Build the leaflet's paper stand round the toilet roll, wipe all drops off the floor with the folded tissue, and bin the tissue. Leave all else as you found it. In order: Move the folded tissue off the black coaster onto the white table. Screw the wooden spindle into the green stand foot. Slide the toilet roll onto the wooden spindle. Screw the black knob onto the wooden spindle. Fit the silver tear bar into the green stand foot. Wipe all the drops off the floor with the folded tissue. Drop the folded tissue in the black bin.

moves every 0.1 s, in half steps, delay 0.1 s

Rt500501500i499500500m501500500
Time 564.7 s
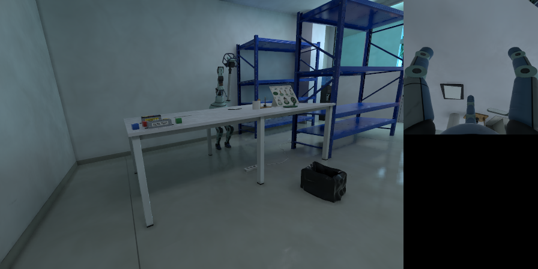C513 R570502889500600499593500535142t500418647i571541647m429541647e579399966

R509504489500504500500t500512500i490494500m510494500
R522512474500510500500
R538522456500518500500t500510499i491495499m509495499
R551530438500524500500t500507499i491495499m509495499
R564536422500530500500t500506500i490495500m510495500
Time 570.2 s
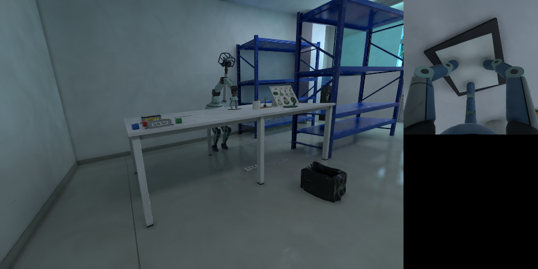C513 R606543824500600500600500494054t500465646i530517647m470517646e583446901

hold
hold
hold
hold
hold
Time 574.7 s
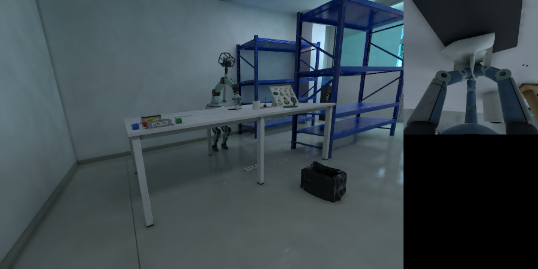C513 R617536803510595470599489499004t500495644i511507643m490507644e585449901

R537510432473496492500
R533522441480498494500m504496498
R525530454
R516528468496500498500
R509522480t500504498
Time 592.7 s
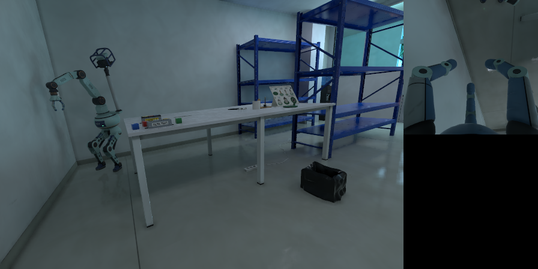C513 R112503695500600499597500476060t500462646i533520646m468519647e135407773

B563497581
B561497579
B559497576
B557496573
B554496569
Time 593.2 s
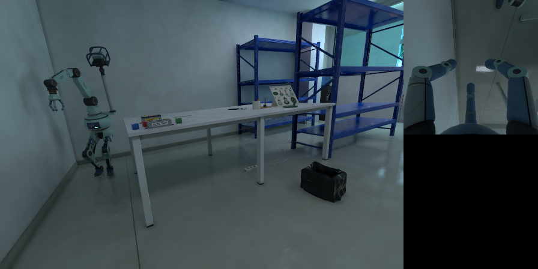C513 R146503659500600499600500505060t500462646i533520646m468519647e145407740

B551497565
B547497561
B543497556
B539497551
B535497545
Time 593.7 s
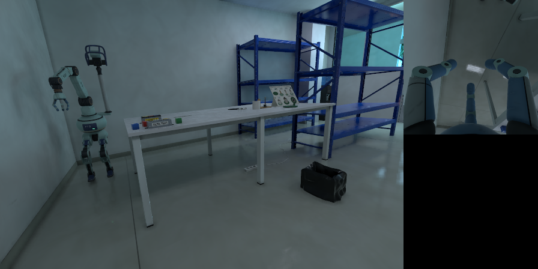C513 R178503638500600499596500527060t500462646i533520646m468519647e159407717

B531497540
B527497534
B522497529
B517498522
B512499516
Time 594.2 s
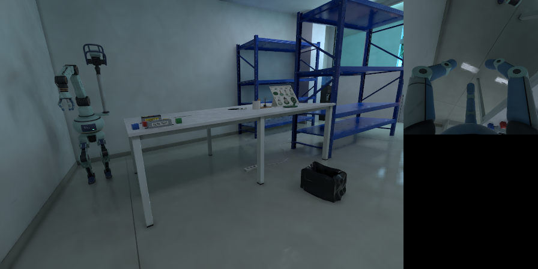C513 R197503630500600499592500539060t500462646i533520646m468519647e169407706

B507499509
hold
B503500500
B507499500
B512498500
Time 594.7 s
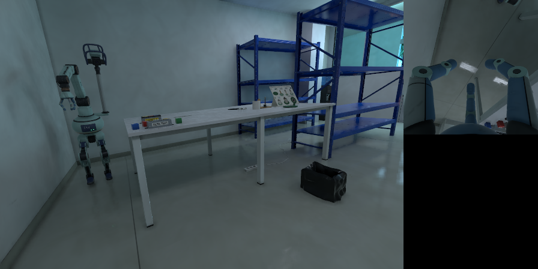C513 R200503628500600499592500540060t500462646i533520646m468519647e171407703

B516497500
B521497500
B525497501
B529496501
B533495500
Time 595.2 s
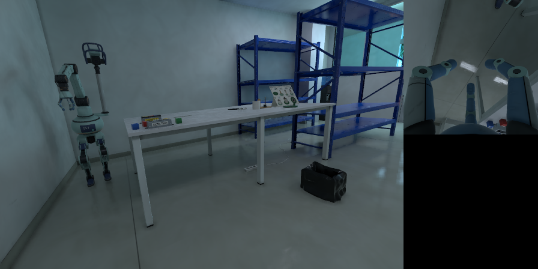C513 R206503617500600499591500540060t500462646i533520646m468519647e176407693

B537494500
B540494500
B544494500
B548493500
B551492501
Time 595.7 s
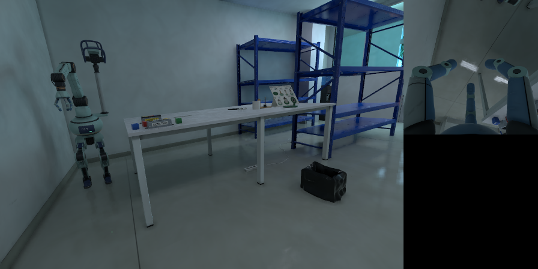C513 R215503597500600499591500540060t500462646i533520646m468519647e185407672

B554492501
B557492501
B560491500
B563491500
B566490501
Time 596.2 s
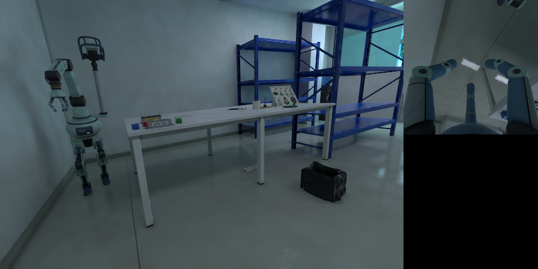C513 R229503568500600499591500541060t500462646i533520646m468519647e199407643

B567490501
B568490500
B571490500
B572490501
B573489501
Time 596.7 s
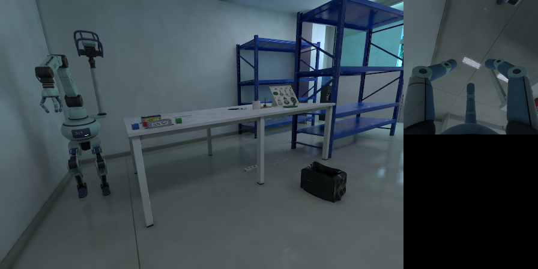C513 R246503534500600499591500541060t500462646i533520646m468519647e215407609

B573489501
B575489501
B575489501
B575489500
B575489500
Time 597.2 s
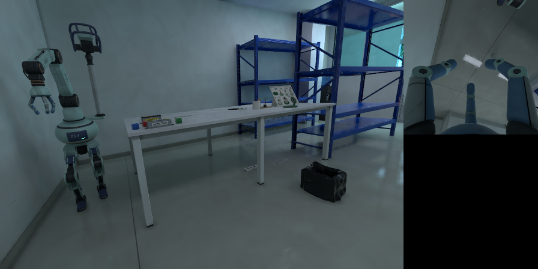C513 R263503497500600499591500541060t500462646i533520646m468519647e233407572

B574489501
B574489501
B572489500
B571489500
B571490501
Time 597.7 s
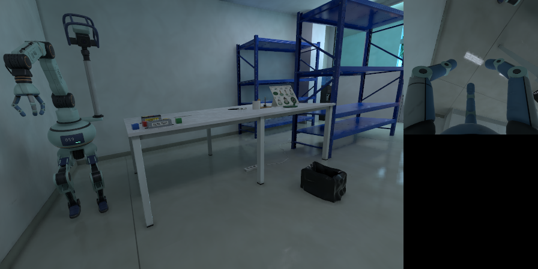C513 R280503461500600499591500541060t500462646i533520646m468519647e250407536

B569490501
B566490501
B565490500
B563491500
B560492501
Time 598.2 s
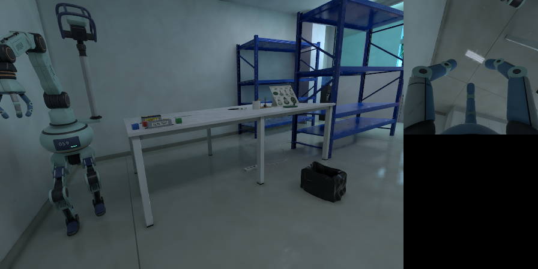C513 R296503428500600499591500541060t500462646i533520646m468519647e266407503

B557492501
B553492500
B550492500
B547493501
B543494501
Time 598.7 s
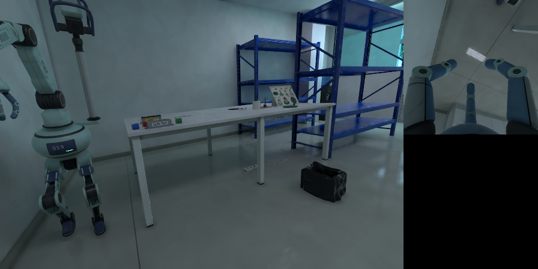C513 R309503402500600499591500542060t500462646i533520646m468519647e278407477

B539494500
B536495500
B532495500
B528496500
B524496500
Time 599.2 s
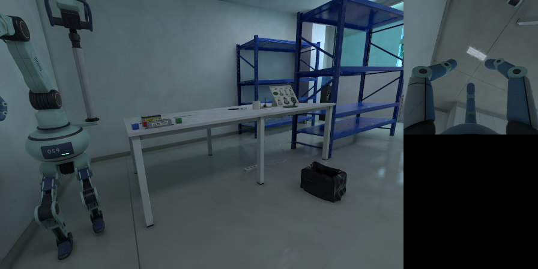C513 R318503385500600499591500542060t500462646i533520646m468519647e287407460

B519497500
B515498500
B511499500
B506499501
B503499501
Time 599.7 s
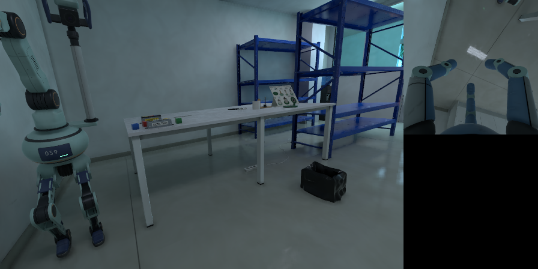C513 R321503378500600499591500542060t500462646i533520646m468519647e290407453

B504499504
B509499509
B515499515
B521498521
B527498527
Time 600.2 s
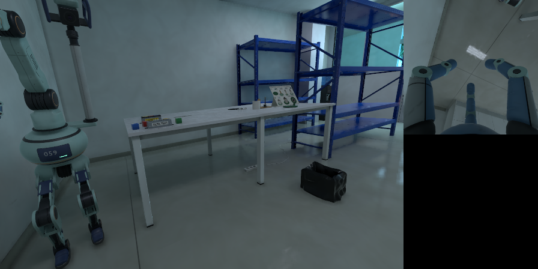C513 R329503375500600499589500546060t500462646i533520646m468519647e294407449

B533497532
B538497537
B542497542
B547497547
B552496552
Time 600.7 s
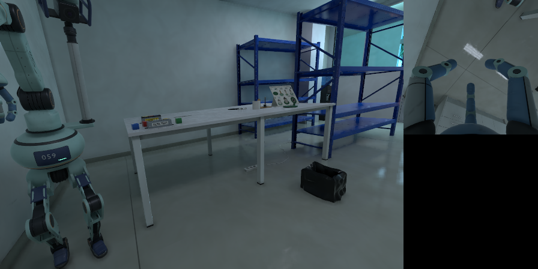C513 R356503367500600499581500558060t500462646i533520646m468519647e312407434

B555496555
B559496559
B563497562
B566497565
B568496568
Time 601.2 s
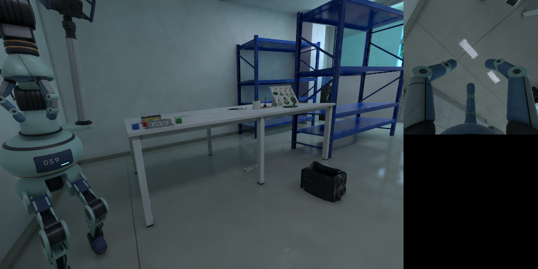C513 R400503361500600499566500575060t500462646i533520646m468519647e341407418

B570496571
B572497573
B574497573
B574496573
B575496575
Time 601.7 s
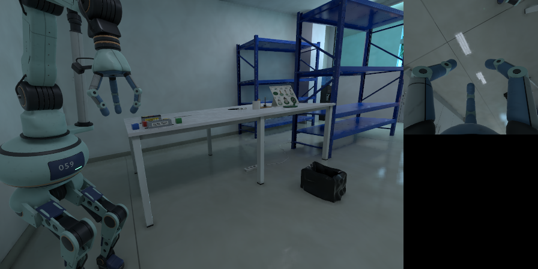C513 R452503369501600499544500590060t500462646i533520646m468519647e381407407

B574497574
B573497573
B571497571
B569496570
B569496569
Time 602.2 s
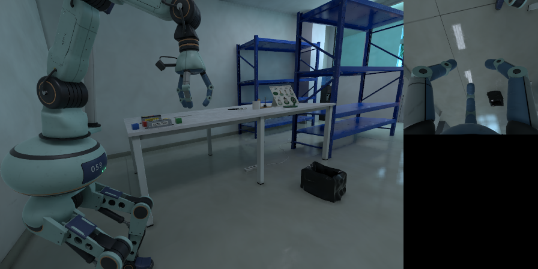C513 R501503390501600500518500598060t500462646i533520646m468519647e422407407

B566496566
B563497562
B560497559
B556497556
B551496552
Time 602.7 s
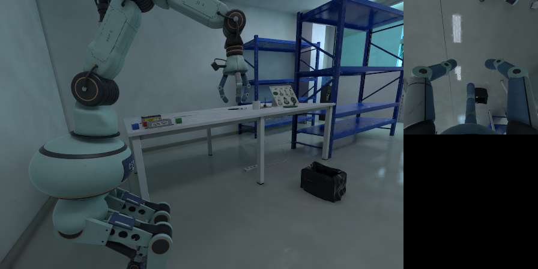C513 R538503418501600500494500600060t500462646i533520646m468519647e457407417

B547496547
B543497543
B538497538
B533497533
B527497527
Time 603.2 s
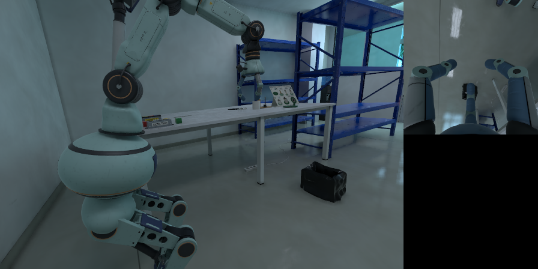C513 R558503441501600500479500598060t500462646i533520646m468519647e478407427

B521498522
B516499516
B510499510
hold
hold
